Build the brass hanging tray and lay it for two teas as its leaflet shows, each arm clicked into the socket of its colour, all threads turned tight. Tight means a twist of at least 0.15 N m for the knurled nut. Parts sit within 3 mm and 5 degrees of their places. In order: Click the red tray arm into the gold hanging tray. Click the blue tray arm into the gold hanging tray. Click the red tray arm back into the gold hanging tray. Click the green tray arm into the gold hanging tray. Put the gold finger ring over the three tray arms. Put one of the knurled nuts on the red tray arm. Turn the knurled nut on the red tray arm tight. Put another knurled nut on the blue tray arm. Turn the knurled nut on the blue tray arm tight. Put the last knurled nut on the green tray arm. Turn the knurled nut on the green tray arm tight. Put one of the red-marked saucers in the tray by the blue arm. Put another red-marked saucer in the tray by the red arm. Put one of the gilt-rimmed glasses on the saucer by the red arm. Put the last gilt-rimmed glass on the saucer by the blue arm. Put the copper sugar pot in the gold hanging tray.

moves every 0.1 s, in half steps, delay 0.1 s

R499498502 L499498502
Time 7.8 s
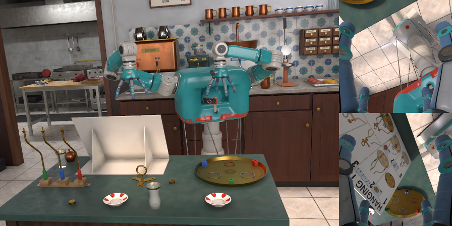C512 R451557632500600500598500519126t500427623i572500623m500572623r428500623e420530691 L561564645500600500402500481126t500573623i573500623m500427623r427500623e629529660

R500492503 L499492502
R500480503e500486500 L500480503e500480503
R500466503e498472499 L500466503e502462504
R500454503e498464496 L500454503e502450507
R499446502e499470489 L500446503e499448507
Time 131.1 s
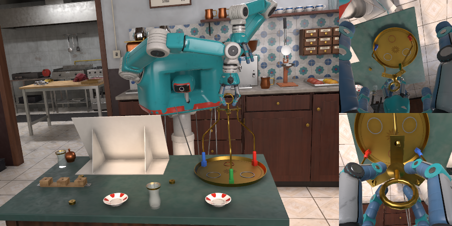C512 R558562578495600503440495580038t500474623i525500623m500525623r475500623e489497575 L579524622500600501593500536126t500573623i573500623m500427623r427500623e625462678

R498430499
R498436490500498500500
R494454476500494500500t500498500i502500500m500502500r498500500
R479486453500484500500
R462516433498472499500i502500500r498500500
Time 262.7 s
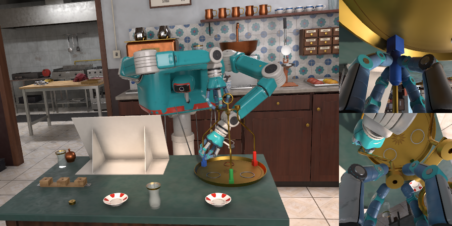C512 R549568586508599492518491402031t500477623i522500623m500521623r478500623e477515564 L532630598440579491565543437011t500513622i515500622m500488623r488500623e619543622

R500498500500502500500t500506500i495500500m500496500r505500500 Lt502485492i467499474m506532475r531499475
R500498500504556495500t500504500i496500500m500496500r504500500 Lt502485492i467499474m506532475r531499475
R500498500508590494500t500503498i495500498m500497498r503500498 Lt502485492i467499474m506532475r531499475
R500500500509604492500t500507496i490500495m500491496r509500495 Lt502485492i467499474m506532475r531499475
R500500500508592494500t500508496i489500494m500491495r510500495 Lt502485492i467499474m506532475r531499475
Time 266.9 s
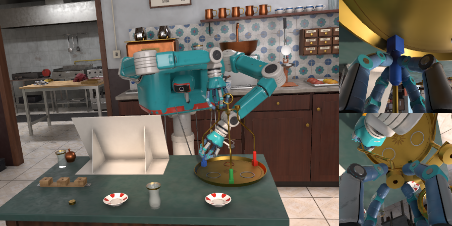C512 R549568586509599492524490403031t500477623i522500623m500521623r478500623e477516564 L532630598440579491565543437012t500513622i515500622m500488623r488500623e619543622

R500498500504556495500t500504501i496500501m500497501r504500501 Lt502485492i467499474m507531475r531499475
R500498500508590494500t500502499i497500499m500498499r503500499 Lt502485492i467499474m507531475r531499475
R500498500509604492500t500506496i491500495m500492496r509500495 Lt502485492i467499474m507531475r531499475
R500498500508590494500t500504497i494500496m500495497r506500496 Lt502485492i467499474m507531475r531499475
R500496500504550495500t500500501i500500501m500500501r501500500 Lt502485492i467499474m507531475r531499475
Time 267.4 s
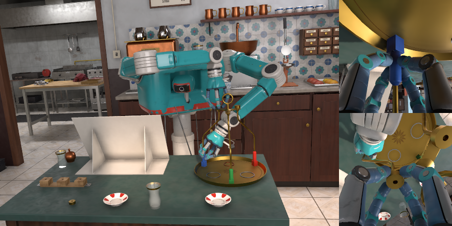C512 R549568586508599493475495403020t500482623i517500623m500516622r482500623e477516564 L532630598440579491565543437012t500513622i515500622m500488623r488500623e619543622

R500496500500498500500t500498501i503500501m500503501r497500501 Lt502485492i467499474m507531475r531499475
R500496500495446503500t500497501i504500501m500504501r496500501 Lt502485492i467499474m507531475r531499475
R500498500492410506500t500496500i505500500m500505500r495500500 Lt502485492i467499474m507531475r530499475
R499498502491394508500t500496500i505500500r496500500 Lt502485492i467499474m507531475r531499475
R499498502492410506500t500502499i499500499m500499500r501500499 Lt502485492i467499474m507531476r531499475
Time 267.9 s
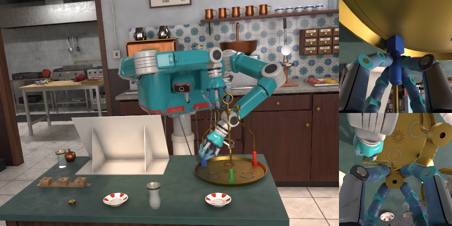C512 R549568586509599492490493401027t500479623i520500623m500519623r480500623e477516564 L532630598440579491565543437012t500513622i515500622m500488623r488500623e619544622

R500498500496452505500t500507498i492500498m500493498r508500498 Lt502485492i467499474m507531476r531499475
R500498500500502500500t500505500i495500500m500496501r504500500 Lt502485492i467499474m507531476r530499475
R502498501504554495500t500504501i496500501m500497501r503500501 Lt502485492i467499474m507531476r530499475
R500498500508590494500t500501500i499500500m500499500r501500500 Lt502485492i467499474m507531476r531499475
R500498500509606492500t500505497i492500496m500492496r507500496 Lt502485492i467499474m507531476r531499475
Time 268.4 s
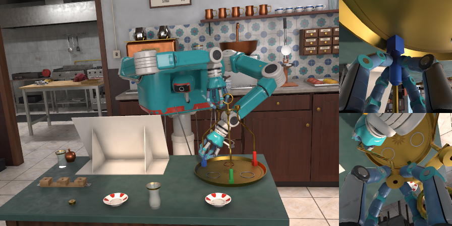C512 R549568587509599492513491401022t500482624i518500623m500517623r482500623e477516564 L532630598440579491565543437012t500513622i515500622m500488623r488500623e619544622

R500500500508592494500t500507495i490500494m500490494r510500494 Lt502485492i467499474m507531476r531499475
R500498500504550495500t500507496r509500495 Lt502485492i467499474m507531476r530499475
R500496500501516498500i492500496m500492496 Lt502485492i467499474m507531476r530499475
Lt502485492i467499474m507531476r530499475
Lt502485492i467499474m507531476r531499475
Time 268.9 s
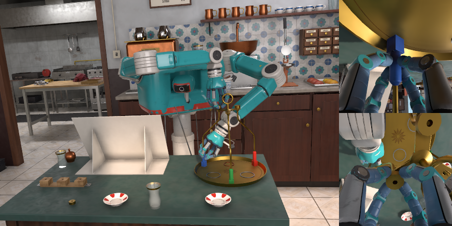C512 R549568586508599492454497411019t500483622i516500622m500515622r483500622e477516564 L532630598440579491565543437012t500513622i515500622m500488623r488500623e619543622

Rt500504498i495500498m500495498r505500498 Lt502485492i467499474m507531476r531499475
R500496500500498500500t500501500i499500500m500499500r501500500 Lt502485492i467499474m507531476r530499475
R500496500499482502500t500499500i501500500m500501500r499500500 Lt502485492i467499474m507531476r530499475
R500496500495442503500t500498500i503500500m500502500r498500500 Lt502485492i467499474m507531476r530499475
R499498502492410506500t500498500m500502500r498500500 Lt502485492i467499474m507531476r530499475
R499500502491396508500t500498500m500502500 Lt502485492i467499474m507531476r531499475
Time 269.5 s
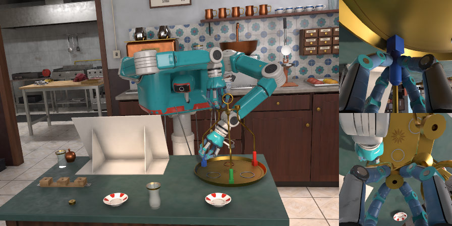C512 R549568586508599492472495404022t500481623i517500622m500517622r481500622e477516564 L532630598440579491565543437012t500513622i515500622m500488623r488500623e619544622

R500498500492410506500t500504500i497500501m500498501r502500501 Lt502485492i467499474m507531476r530499475
R500498500497450503500i497500501 Lt502485492i467499474m507531476r530499475
R499498502500502500500r503500501 Lt502485492i467499474m507531476r530499475
R500498500505556497500t500501499i498500499m500498499r502500499 Lt502485492i467499474m507531476r531499475
R500498500508590494500t500505497i491500495m500492495r507500496 Lt502485492i467499474m507531476r531499475
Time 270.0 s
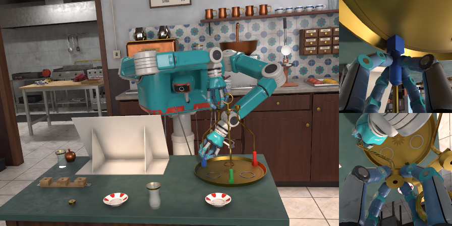C512 R549568587509599493527490404022t500482623i518500624m500517623r482500623e477516564 L532630598440579491565543437012t500513622i515500622m500488623r488500623e619544622

R500498500509604492500t500507496i489500494m500489494r510500494 Lt502485492i467499474m507531476r530499475
R500498500508590494500t500504498i494500497m500494497r506500497 Lt502485492i467499474m507531476r530499475
R500496500504550495500t500500501i500500501m500500501r500500501 Lt502485492i467499474m507531476r530499475
R499496502500498500500t500498501i503500501m500503501r498500501 Lt502485492i467499474m507531476r530499475
R500496500495446503500t500497501i504500501m500504501r497500501 Lt502485492i467499474m507531476r530499475
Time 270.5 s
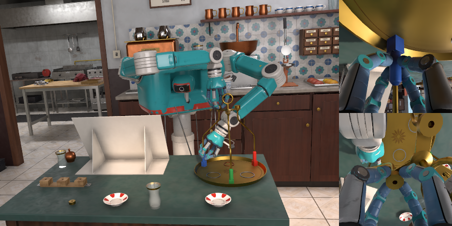C512 R549568586509599493455497411021t500482623i517500623m500516622r482500622e477516564 L532630598440579491565543437012t500513622i515500622m500488623r488500623e619543622

R500498500492410506500t500496500i505500500m500505500r496500500 Lt502485492i467499474m507531476r530499475
R499500502491394508500r496500500 Lt502485492i467499474m507531476r530499475
R499500502492410506500t500502499i498500499m500499500r501500500 Lt502485492i467499474m507531476r530499475
R500498500495452503500t500507498i491500497m500492498r508500498 Lt502485492i467499474m507531476r530499475
R500496500500502500500t500506500i495500500m500496500r505500500 Lt502485492i467499474m507531476r530499475
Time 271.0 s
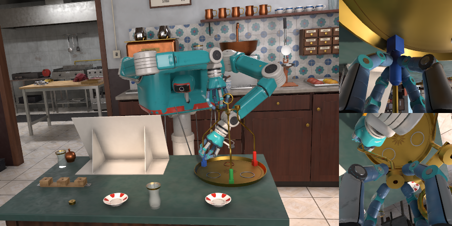C512 R549568586509599493524491403029t500478623i521500623m500521623r478500623e476516563 L532630598440579491565543437012t500513622i515500622m500488623r488500623e619544622

R500498500505554497500t500501500i499500500m500499500r501500500 Lt502485492i467499474m507531476r530499475
R500498500508590494500t500503498i495500497m500496498r504500498 Lt502485492i467499474m507531476r530499475
R500498500509606492500t500508495i488500493m500489494r511500494 Lt502485492i467499474m507531476r530499475
R500498500508592494500t500505498i492500497m500493497r507500497 Lt502485492i467499474m507531476r530499475
R500496500504550495500t500500501i500500501m500500501r500500501 Lt502485492i467499474m507531476r530499475
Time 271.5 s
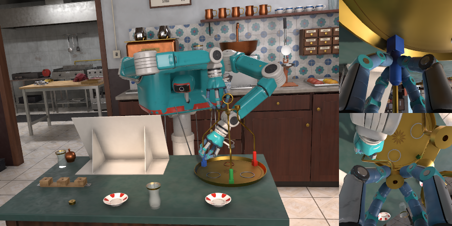C512 R549568586508599493475495403020t500482622i517500622m500516622r483500622e477516564 L532630598440579491565543437012t500513622i515500622m500488623r488500623e619544622

R500496500500498500500t500498501i503500501m500503501r497500501 Lt502485492i467499474m507531476r530499475
R500496500495444503500t500497501i504500501m500504501r496500501 Lt502485492i467499474m507531476r530499475
R500498500492408506500t500496500i505500500m500505500r496500500 Lt502485492i467499474m507531476r530499475
R499498502491396508500 Lt502485492i467499474m507531476r530499475
R499498502492410506500t500502499i499500500m500499500r501500500 Lt502485492i467499474m507531476r530499475
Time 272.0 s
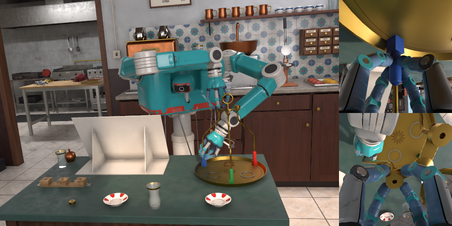C512 R549568586509599493490493401027t500479624i520500623m500519623r480500623e476516564 L532630598440579491565543437012t500513622i515500622m500488623r488500623e619544622

R499498502495450503500t500507498i492500498m500493498r507500498 Lt502485492i467499474m507531476r530499475
R500498500500502500500t500506500i495500500m500496501r505500500 Lt502485492i467499474m507531476r530499475
R500498500505556497500t500502500i498500500m500499500r502500500 Lt502485492i467499474m507531476r530499475
R500498500508590494500t500503498i495500498m500496498r504500498 Lt502485492i467499474m507531476r530499475
R500500500509604492500t500507496i489500495m500490495r510500495 Lt502485492i467499474m507531476r530499475
